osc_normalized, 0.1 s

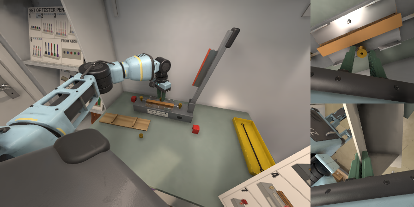R 353 -311 281, -41 28 -87, 72 -49 -50, 3. L 632 347 90, 2 -1 -100, 26 96 0, 29. Base. Head 37 39. Camera 173 51 484, 62 46 -63, 60 -80 0

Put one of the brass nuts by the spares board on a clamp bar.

[0.000, 0.000, 0.000, 0.000, 0.000, 0.000, 0.99, 0.000, 0.000, 0.000, -0.007, 0.001, 0.322, 0.47, 0.000, 0.000, 0.000, 0.000, 0.000]
